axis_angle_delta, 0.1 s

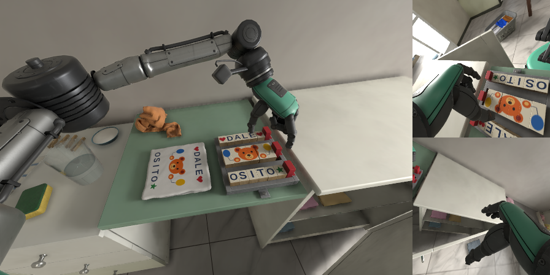R 353 -409 312, 0 0 -100, 100 0 0, 96, tips 15 -12 123, 21 106 124, 4 106 125, -13 107 122, -28 104 102. L 515 -46 101, 0 0 -100, 42 91 0, 55, tips 15 1 124, 15 -96 125, 6 -43 74, -10 -40 66, -22 -39 60. Base. Head 15 28. Camera 212 23 376, 68 22 -70, 24 -97 -7

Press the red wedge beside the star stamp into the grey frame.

right position: 0.0 0.0 0.0
left position: 3.8 5.5 0.2; rotation: 0.02 0.01 1.00 20.0; gripper: 5.5; thumb: 0.0 -0.1 0.0; index: 0.0 0.1 0.0; middle: 0.0 -0.1 0.0; ring: 0.0 0.0 -0.1; little: 0.0 0.0 0.0
base: 0.0 0.0 0.0
